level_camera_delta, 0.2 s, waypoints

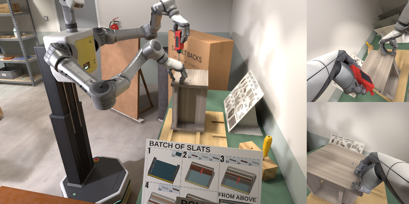R 119 432 1130, 11 93 34, 97 -3 -24, 24, tips 15 31 134, 24 70 136, 7 71 135, -11 72 131. L 159 267 1341, 5 100 -2, -69 5 72, 35, tips 12 -11 136, 25 -62 136, 6 -63 138, -12 -52 131. Base. Camera 1509, -1 45 89, 100 3 0

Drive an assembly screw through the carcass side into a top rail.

R500515501503500503501t500500500i500500500m500500500r498510504 L502509499500502501485t502453491i494532483m499522488r500498501 B500500500
